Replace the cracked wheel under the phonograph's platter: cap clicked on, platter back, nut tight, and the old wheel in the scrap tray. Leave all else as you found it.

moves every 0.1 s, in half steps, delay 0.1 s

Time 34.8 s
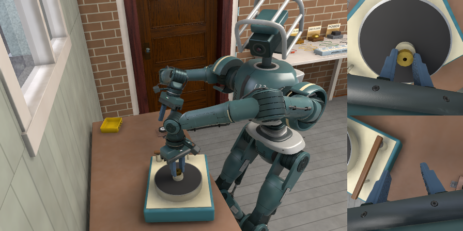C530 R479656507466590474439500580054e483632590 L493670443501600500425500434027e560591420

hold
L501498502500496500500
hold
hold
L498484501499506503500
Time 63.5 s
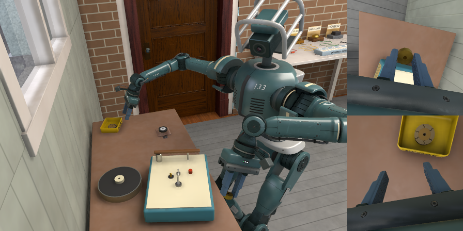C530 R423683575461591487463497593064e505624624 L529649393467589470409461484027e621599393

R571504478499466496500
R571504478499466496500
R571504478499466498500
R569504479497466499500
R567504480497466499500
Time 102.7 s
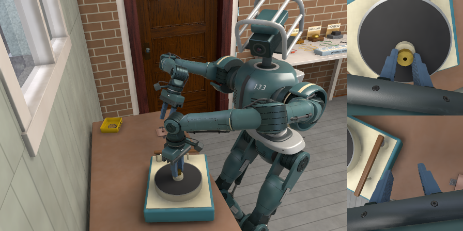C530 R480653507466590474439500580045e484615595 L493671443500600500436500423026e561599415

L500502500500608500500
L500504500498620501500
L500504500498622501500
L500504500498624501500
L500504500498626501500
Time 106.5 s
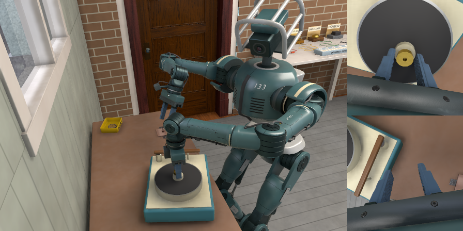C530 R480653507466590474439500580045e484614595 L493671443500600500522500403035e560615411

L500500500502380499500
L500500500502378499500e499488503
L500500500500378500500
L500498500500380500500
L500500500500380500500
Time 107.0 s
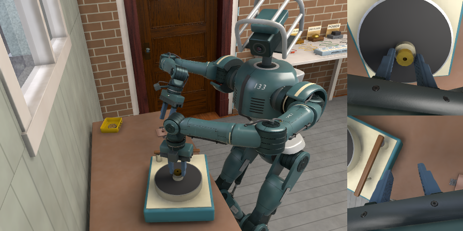C530 R480653507466590474439500580045e484614595 L493671443500600500597500476035e561613411

L499500498501380502500
L500500500501378502500
L500500500502378499500
L500500500502378499500e501488502
L500500500500380500500
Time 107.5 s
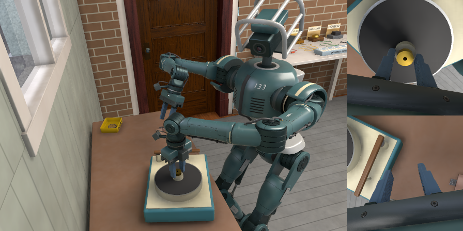C530 R480653507466590474439500580045e484614595 L493671443500600500565500576035e561611411

L500498500500380500500
L500500500500380500500
L500500500500378500500
L500500500501380502500e500482504
L500500500501380502500
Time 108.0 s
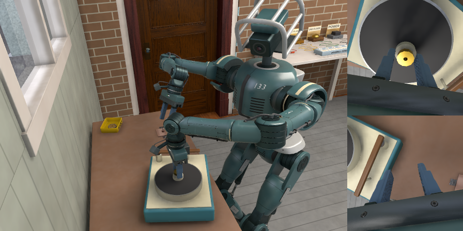C530 R480653507466590474439500580045e484614595 L493671443500600500462500593035e561609412

L500500500502378499500
L500500500502378499500
L500500500500380500500
L501498502500380500500
L501498502500380500500
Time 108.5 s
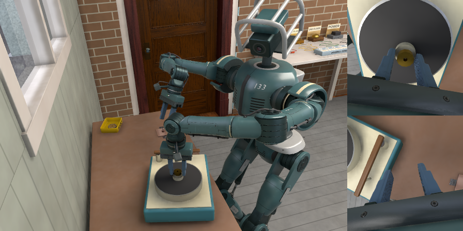C530 R480653507466590474439500580045e484614595 L493671443500600500400500508035e561605412

L500500500502380499500
L500500500502394499500
L499500498500412500500
L500500500500448500500
L500500500500482500500
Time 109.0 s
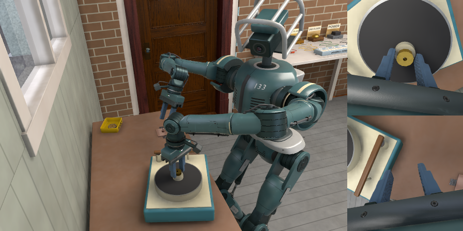C530 R480653507466590474439500580045e484614595 L493671443500600500434500425035e561602414

hold
hold
L500500500500526500487
L500500500500554500500e502500499
L500500500500584500500
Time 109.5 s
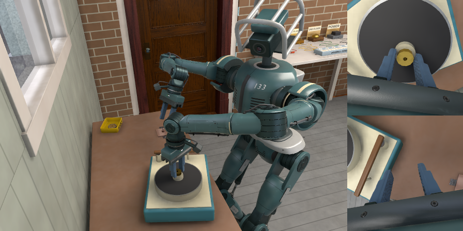C530 R480653507466590474439500580045e484614595 L493671443500600500427500431029e561602414

L500500500500606500500
L500500500500618500500
L500500500498622501500
L500500500498622501500
L500500500498622501500
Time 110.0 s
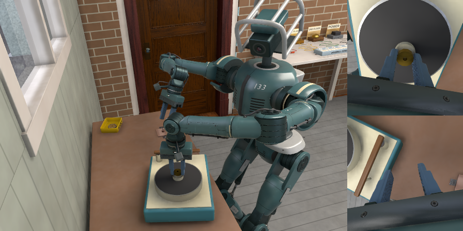C530 R480653507466590474439500580045e484614595 L493671443500600500403500524028e561605413

L500500500498620501500
L500502500498622501500
L502502499498622501500
L502500499500620500500e501504497
L502502499500622500500
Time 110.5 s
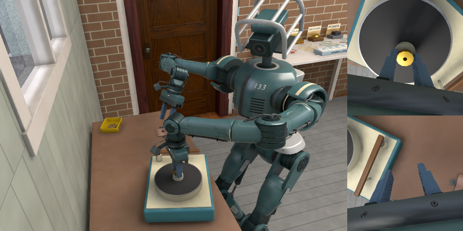C530 R480653507466590474439500580045e484614595 L493671443500600500478500598028e561609412

L502502499498622501500
L502502499498622501500
L502502499498622501500
L502502499498622501500
L502502499498622501500
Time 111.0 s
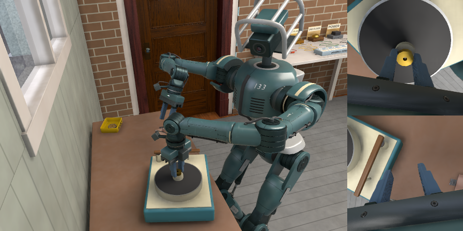C530 R480653507466590474439500580045e484614595 L493671443500600501578499563028e561611411

L502502499498622501500
L501502497498622501500
L501502497498620501500e502498499
L501502497499622503500
L499502498499622503500
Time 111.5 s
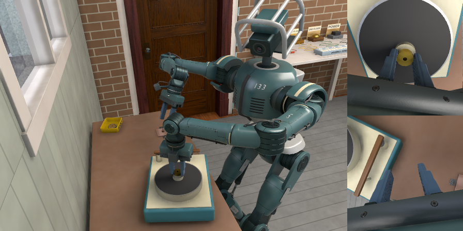C530 R480653507466590474439500580045e484614595 L493671443501600501591500458028e560613411

L499502498499622503500
L499502498499622503500
L499502498499620503500
L500502500501610502500
L500502500500592500500
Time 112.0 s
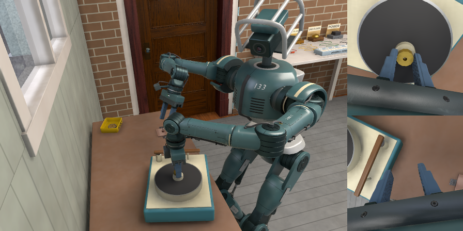C530 R480653507466590474439500580045e484614595 L493671443500600500504500400028e560615411

L500502500500556500500
hold
hold
L500500500500500500500
L500500500500496500510
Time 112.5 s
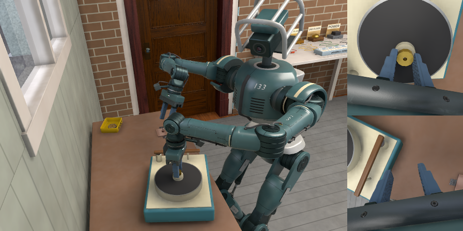C530 R480653507466590474439500580045e484614595 L493671443500600500471500404028e560615410

L500500500500470500507
L500500500501440502500
L500500500501410502500
L500500500500390500500e499488503
L500500500502380499500
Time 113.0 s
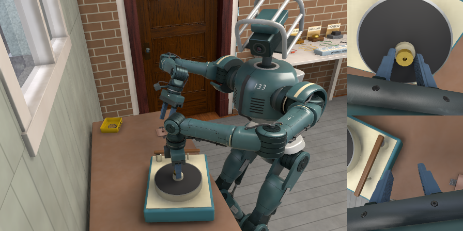C530 R480653507466590474439500580045e484614595 L493671443500600500520500402035e561615410

L500500500502380499500
L500500500500378500500
L498500501500378500500
L498500501500378500500
L500500500501380502500
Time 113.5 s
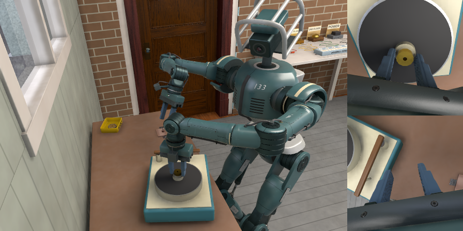C530 R480653507466590474439500580045e484614595 L493671443500600500597500474035e560613411

L500500500501380502500e504490499
L502500499502380499500
L500500500502378499500
L500500500500378500500
L500498500500378500500e501488502
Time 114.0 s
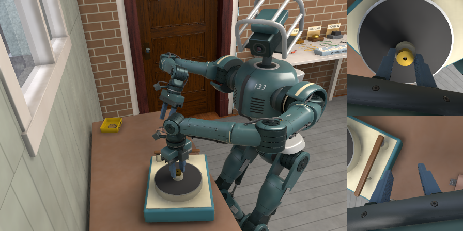C530 R480653507466590474439500580045e484614595 L493671443500600500567500575035e561612411

L500500500500378500500
L500500500500378500500
L500500500500378500500
L500498500501380502500e501486502
L500500500501380502500
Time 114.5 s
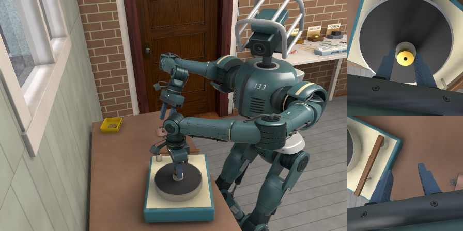C530 R480653507466590474439500580045e484614595 L493671443500600500463500593035e560609412

L500500500502378499500
L500500500502378499500
L500500500500378500500e500482506
L500500500500378500500
L500500500500380500500
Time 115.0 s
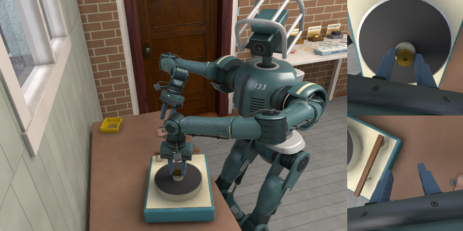C530 R480653507466590474439500580045e484614595 L493671443500600500400500508035e561606412

L500500500500382500500
L500500500502394499500
L500498500503412501500
L500500500500448500500
hold
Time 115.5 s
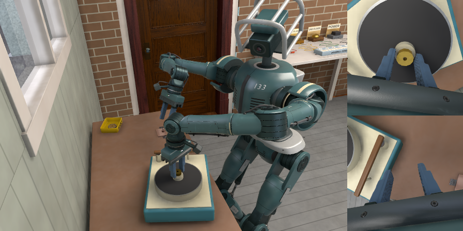C530 R480653507466590474439500580045e484614595 L493671443500600500434500425035e561602413

L500500500500498500500
hold
L500500500500504500488
L500500500500524500500
L500500500500552500500
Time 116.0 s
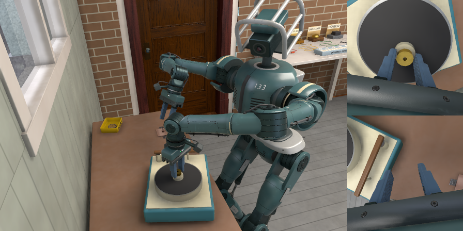C530 R480653507466590474439500580045e484614595 L493671443500600500435500424029e561602414

L500500500500584500500
L500500500500608500500
L500500500498618501500e497506499
L500502500498620501500
L500500500498622501500
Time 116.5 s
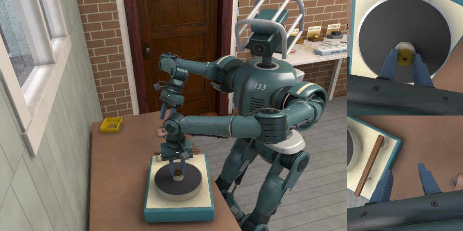C530 R480653507466590474439500580045e484614595 L493671443500600500400500501028e561605413

L500500500500624500500
L500502500498622501500
L500502500498622501500
L502502499498622501500
L502500499498622501500
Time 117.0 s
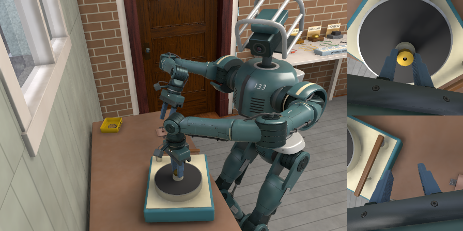C530 R480653507466590474439500580045e484614595 L493671443500600500457500590028e561608412

L502502499497622499500
L502502499497622499500
L502502499498622501500
L502502499498622501500e498500501
L502502499498624501500
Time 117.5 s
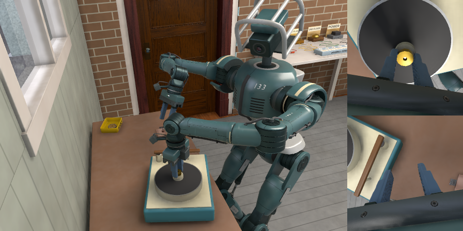C530 R480653507466590474439500580045e484614595 L493671443500600501562499579028e561611411

L502502499498622501500
L502502499496622501500
L502502499498620501500
L502502499498622501500
L502502499500620500500
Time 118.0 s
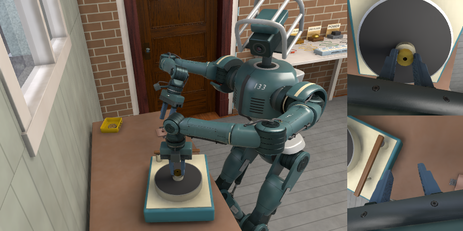C530 R480653507466590474439500580045e484614595 L493671443500600500598500479028e560613411

L500502500500622500500
L500502500500622500500
L500502500500622500500
L500502500500620500500
L500502500500610500500
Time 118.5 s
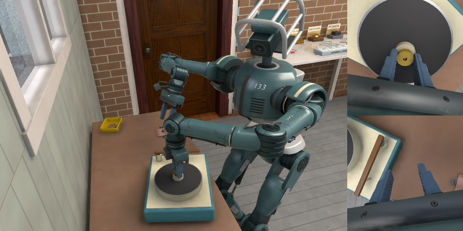C530 R480653507466590474439500580045e484614595 L493671443500600500525500403028e561615410

L500502500498592501500e500498500
L500502500498554501500
L500500500500522500500
hold
hold
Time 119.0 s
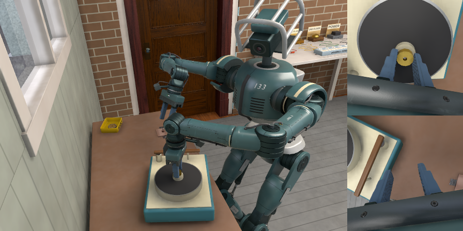C530 R480653507466590474439500580045e484614595 L493671443500600500470500404028e561615410

L500500500500470500510
L500500500500436500507
L500500500500408500500
L500500500500390500500
L500500500500380500500
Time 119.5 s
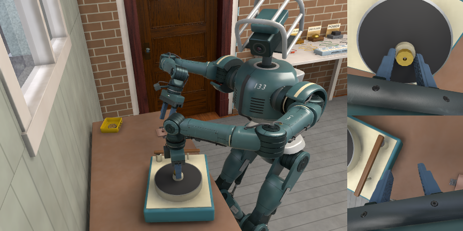C530 R480653507466590474439500580045e484614595 L493671443500600500520500402035e561615410

L500500500500378500500e499488503
L500500500500378500500
L500500500501378502500
L500500500501380502500
L500500500502380499500
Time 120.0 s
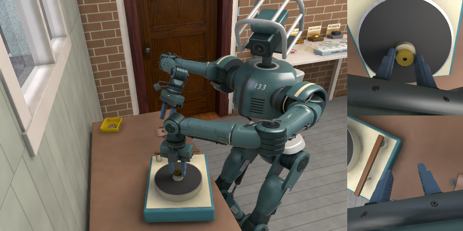C530 R480653507466590474439500580045e484614595 L493671443500600500597500475035e561613411

L500500500502380499500
L500500500500378500500
L500500500500378500500e501486502
L500500500500378500500
L500500500501378502500
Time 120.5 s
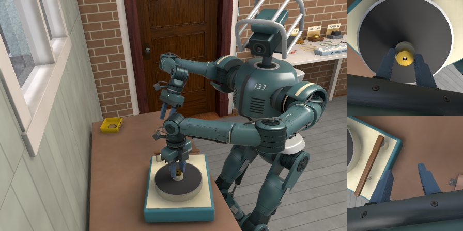C530 R480653507466590474439500580045e484614595 L493671443500600500566500575035e561611411

L500500500501378502500
L499500498500378500500
L500500500502378499500
L500500500502378499500e500484504
L500498500500378500500
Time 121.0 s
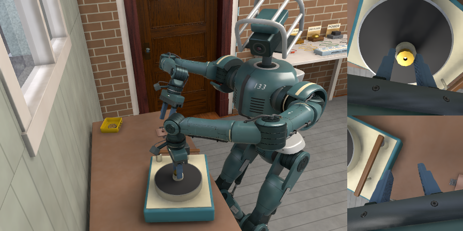C530 R480653507466590474439500580045e484614595 L493672443500600500462500592035e561609411

L500498500500380500500
L500500500500380500500
L500502500500378500500
L500500500500380500500
L500500500503380501500
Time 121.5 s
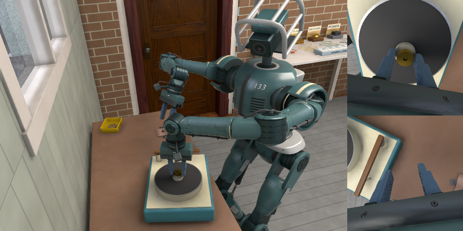C530 R480653507466590474439500580045e484614595 L493672443500600500400500508035e561606412

L498500501503380501500
L500500500500392500500
L501500502500412500500
L500498500500448500500e500488504
hold
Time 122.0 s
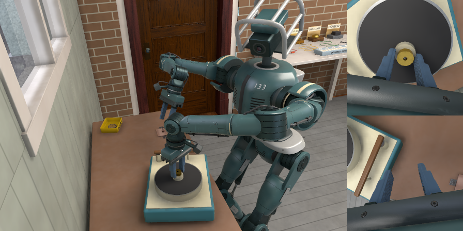C530 R480653507466590474439500580045e484614595 L493672443500600500434500424035e561603413

L500500500
hold
hold
hold
L500500500500524500488
L500500500500554500500
